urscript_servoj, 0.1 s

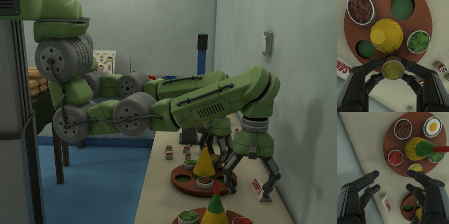R joints 29 10 80 25 117 151 -66, 512 -439 114, 0 0 -100, -90 44 0, 60, tips 18 -38 147, 18 39 146, -18 39 146, -18 -38 146. L joints -37 31 51 21 46 -129 21, 537 -140 58, 0 0 -100, -47 88 0, 32, tips 18 24 146, 18 -23 146, -18 -23 146, -18 24 146. Torso joints 641. Base. Camera 155 -1112 514, 21 94 -28, 98 -22 1
servoj([0.5078, 0.1708, 1.3901, 0.4299, 2.0495, 2.6293, -1.1450]) # right
rq_move(133) # right
set_thumb([0.018, -0.038, 0.147]) # right
set_index([0.018, 0.039, 0.146]) # right
set_middle([-0.018, 0.039, 0.146]) # right
set_ring([-0.018, -0.038, 0.146]) # right
servoj([-0.6381, 0.5450, 0.8921, 0.3626, 0.8073, -2.2516, 0.3625]) # left
rq_move(191) # left
set_thumb([0.018, 0.024, 0.146]) # left
set_index([0.018, -0.023, 0.146]) # left
set_middle([-0.018, -0.023, 0.146]) # left
set_ring([-0.018, 0.024, 0.146]) # left
set_torso([0.641])
set_base([0.000, 0.000, 0.0000])

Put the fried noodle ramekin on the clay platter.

servoj([0.5076, 0.1719, 1.3896, 0.4295, 2.0495, 2.6296, -1.1448]) # right
set_index([0.018, 0.038, 0.146]) # right
set_middle([-0.018, 0.038, 0.146]) # right
set_ring([-0.018, -0.039, 0.146]) # right
servoj([-0.6382, 0.5467, 0.8870, 0.3632, 0.8045, -2.2475, 0.3602]) # left
rq_move(221) # left
set_thumb([0.018, 0.013, 0.142]) # left
set_index([0.018, -0.004, 0.139]) # left
set_middle([-0.018, -0.005, 0.140]) # left
set_ring([-0.018, 0.004, 0.139]) # left
